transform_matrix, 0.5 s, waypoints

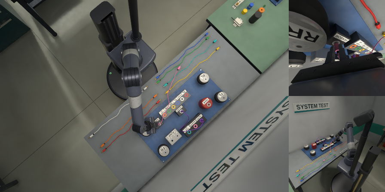R 548 -196 76, 34 46 -82, -81 59 -1, 15. Base. Camera 466 -250 1370, -10 10 -99, 68 73 0
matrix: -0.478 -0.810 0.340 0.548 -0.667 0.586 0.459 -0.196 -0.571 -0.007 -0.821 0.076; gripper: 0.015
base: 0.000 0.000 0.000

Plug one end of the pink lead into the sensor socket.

matrix: -0.494 -0.810 0.317 0.546 -0.677 0.587 0.443 -0.194 -0.545 0.004 -0.838 0.057; gripper: 0.000
